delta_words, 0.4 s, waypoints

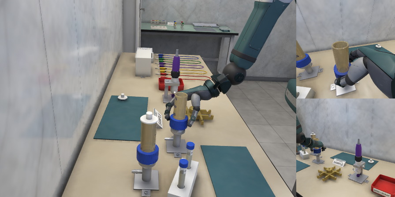R 116 407 742, -37 73 -58, -84 0 54, 64, tips 15 7 125, 21 86 125, 4 87 125. Base. Camera 514, 2 41 91, 100 -4 0

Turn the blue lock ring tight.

R left 5 up 4 away 15 tipnear 1 cw 2 tipleft 1 close 10t500500500i500500500m500500500 B500500500
